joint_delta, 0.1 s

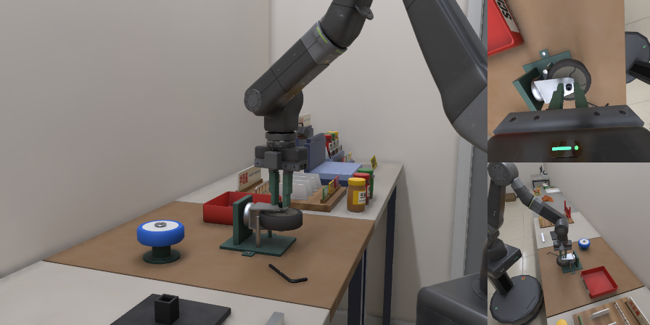R joints -24 42 85 0 53 -96, 551 147 109, 0 0 -100, -87 -49 0, 19. Torso joints 505. Base. Camera -367 689 375, 88 -43 -17, -44 -90 -1

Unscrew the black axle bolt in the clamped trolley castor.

R499500500495502804500 B500500500
